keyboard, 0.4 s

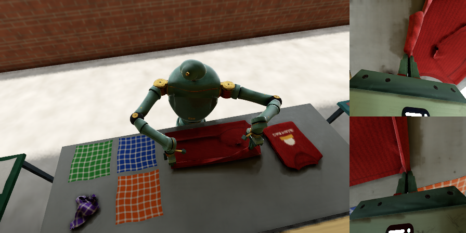R -64 1098 463, 3 98 -18, 21 -18 -96, 4. L 445 991 523, 4 98 -18, -21 18 96, 4. Base. Camera 1955, -3 78 62, 100 4 0

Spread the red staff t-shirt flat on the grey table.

R> a3 r3 w19 k2 l1 x4 L> a11 r7 w54 k2 z2
